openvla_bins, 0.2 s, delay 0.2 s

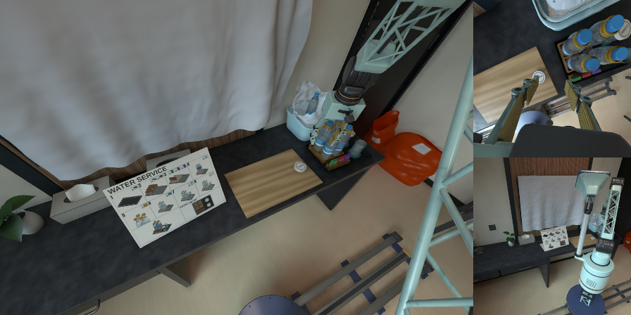R 410 -84 879, 2 57 82, 99 8 -8, 76. Base. Camera 820, 0 -65 -76

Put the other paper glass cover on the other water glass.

113 152 150 122 128 130 110 128 128 128
